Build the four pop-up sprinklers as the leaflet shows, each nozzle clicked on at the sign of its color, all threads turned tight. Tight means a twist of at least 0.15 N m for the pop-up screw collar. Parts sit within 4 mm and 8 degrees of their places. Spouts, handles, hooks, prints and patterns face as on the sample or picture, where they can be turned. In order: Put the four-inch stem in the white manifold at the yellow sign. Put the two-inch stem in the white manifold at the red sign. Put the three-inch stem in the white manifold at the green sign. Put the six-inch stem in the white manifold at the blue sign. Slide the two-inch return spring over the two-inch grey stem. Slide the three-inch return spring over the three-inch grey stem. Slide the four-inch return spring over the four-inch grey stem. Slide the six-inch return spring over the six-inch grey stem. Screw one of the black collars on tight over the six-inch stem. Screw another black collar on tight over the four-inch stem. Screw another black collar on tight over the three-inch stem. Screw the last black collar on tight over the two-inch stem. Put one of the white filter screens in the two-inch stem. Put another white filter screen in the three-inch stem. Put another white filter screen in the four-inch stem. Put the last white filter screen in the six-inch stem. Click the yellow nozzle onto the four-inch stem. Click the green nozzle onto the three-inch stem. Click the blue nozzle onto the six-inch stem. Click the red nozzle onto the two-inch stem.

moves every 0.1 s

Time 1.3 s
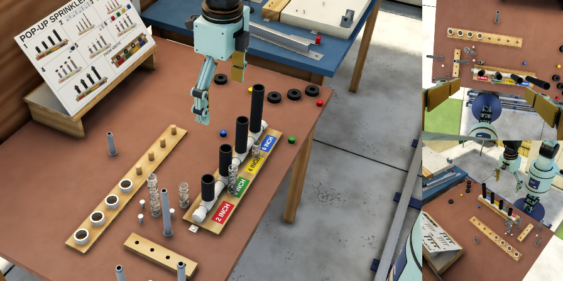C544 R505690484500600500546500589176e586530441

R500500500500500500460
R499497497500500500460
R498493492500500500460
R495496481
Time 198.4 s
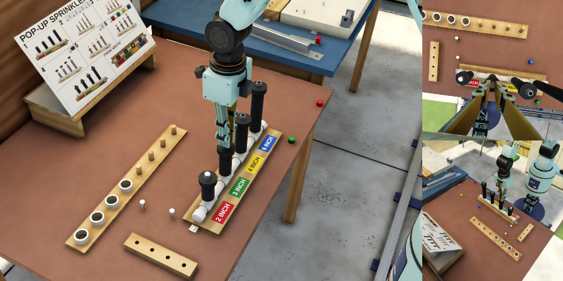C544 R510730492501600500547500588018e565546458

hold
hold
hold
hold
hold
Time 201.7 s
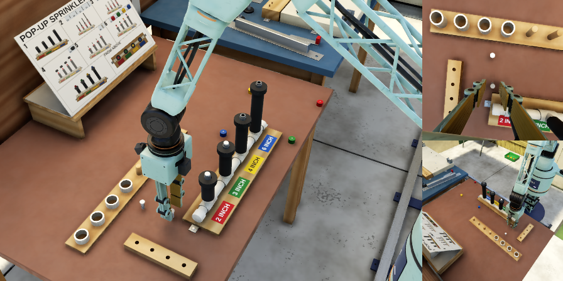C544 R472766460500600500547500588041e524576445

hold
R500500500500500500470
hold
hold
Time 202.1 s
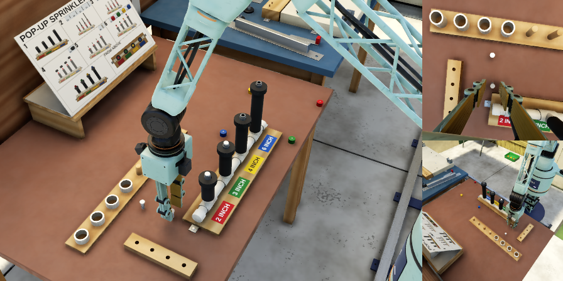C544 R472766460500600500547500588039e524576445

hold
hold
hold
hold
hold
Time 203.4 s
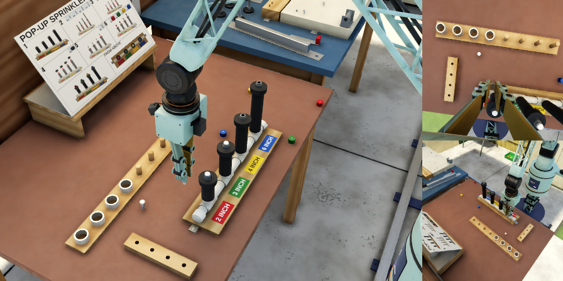C544 R482741473499600500546501589013e544558449

R525467530
R527469530
R528471531
R529473532
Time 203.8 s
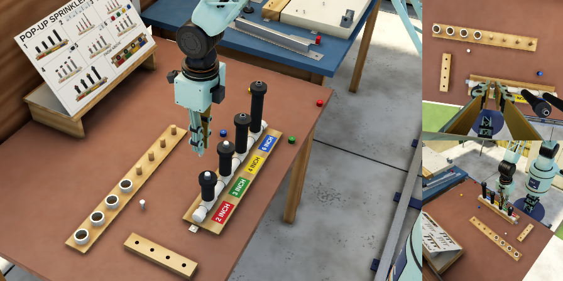C544 R494727487499600500546501589013e559549454

R530474532
R531474531
R532474531
R532475531
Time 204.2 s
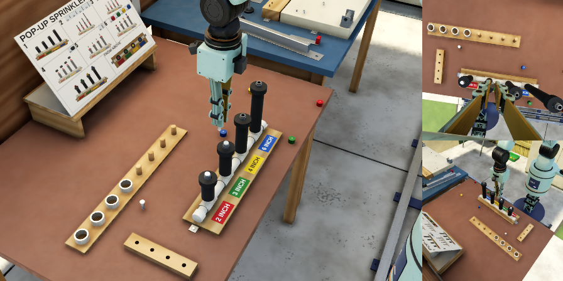C544 R507715501499600500546501589013e573541458

R531476530
R530479529
R524487524
R518496517
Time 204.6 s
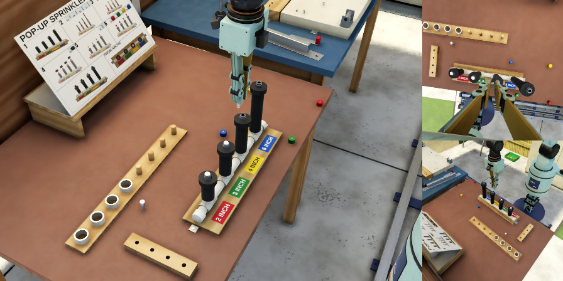C544 R520706513498600499546501589013e584537461

R510505509
R504509504
R500507501
hold
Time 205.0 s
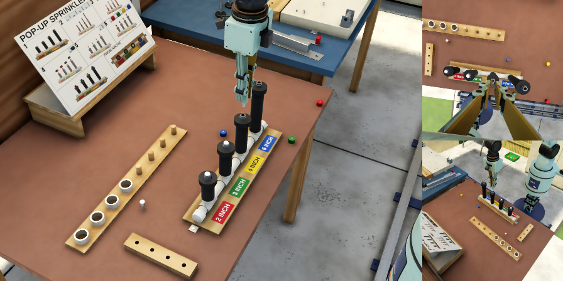C544 R522708515500600500546500589013e584538463

hold
hold
R500509500
R500517500
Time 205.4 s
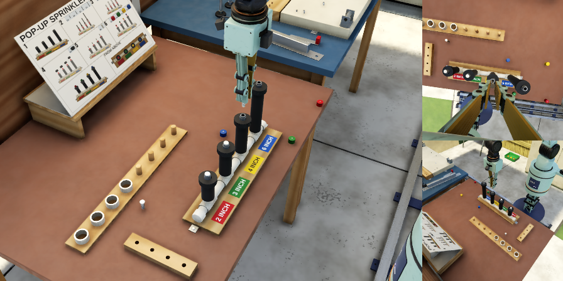C544 R523709515500600500546500589013e583538463

R499519501
R500514500
R500510500
R500509500
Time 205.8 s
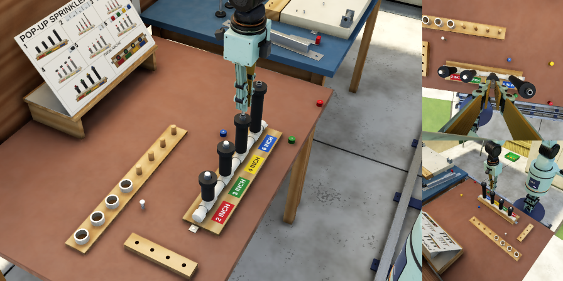C544 R522716516500600500546500589013e579541466

R500511500
R500514500
R500514500
R500511500500500500520
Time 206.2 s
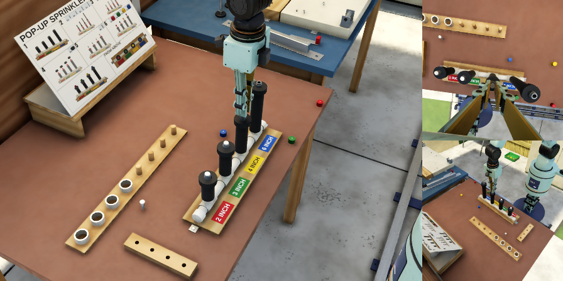C544 R522722516500600500546500589013e577544469

R500505500
hold
hold
R500500500
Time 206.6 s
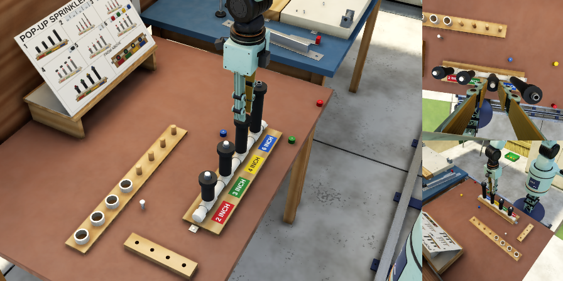C544 R522723516500600500546500589033e576544469

hold
hold
hold
R500492500500501501508
R498484499
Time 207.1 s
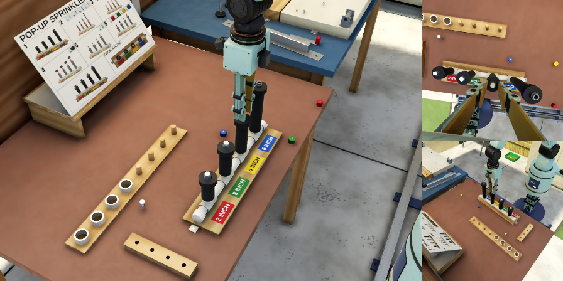C544 R522722516500600500546500589033e577544469

R491483494
R481491488
R470500480
R462505475
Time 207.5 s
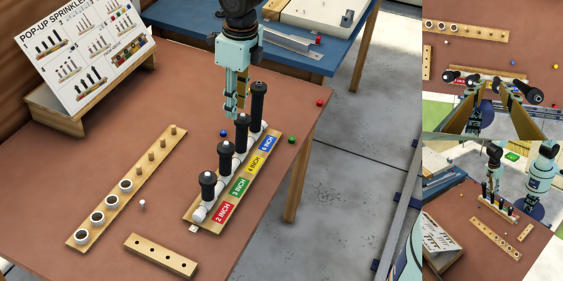C544 R515718510499600500547500588041e575542464

R458511473
R458514472500500500500
R458516472
R457518473
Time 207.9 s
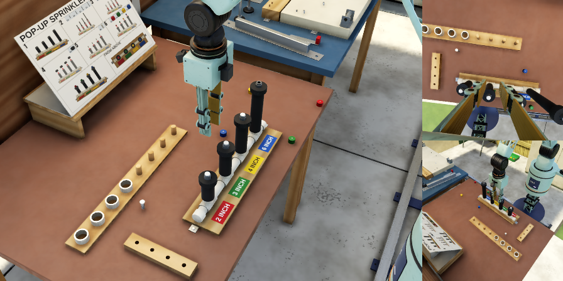C544 R496723498501600501547498588041e561549459

R459520474
R460521474
R461524474
R461526474
